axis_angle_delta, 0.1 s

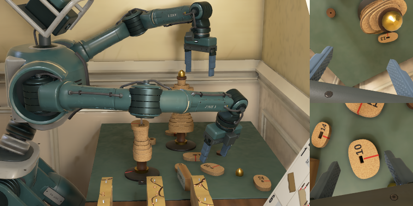R 555 -131 56, -22 32 -92, 84 55 0, 75. L 539 131 271, 0 0 -100, -70 72 0, 92. Base. Camera 318 -1600 644, 4 96 -27, 100 -4 0

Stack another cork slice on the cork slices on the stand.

right position: 0.1 0.4 -1.6; rotation: 0.65 0.26 0.71 3.1
left position: 0.0 0.0 0.0
